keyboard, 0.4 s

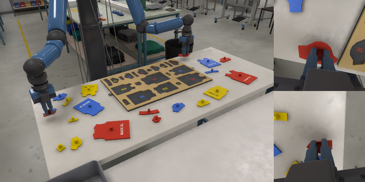R -430 578 772, 0 100 0, -83 0 -55, 11. L 315 579 1403, 0 100 0, -84 0 -55, 14. Base. Camera 630, -2 53 85, 100 4 0

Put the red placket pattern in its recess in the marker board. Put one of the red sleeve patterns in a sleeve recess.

R> d47 r8 w15 q12 x11 L> a41 r9 s26 e11 x14
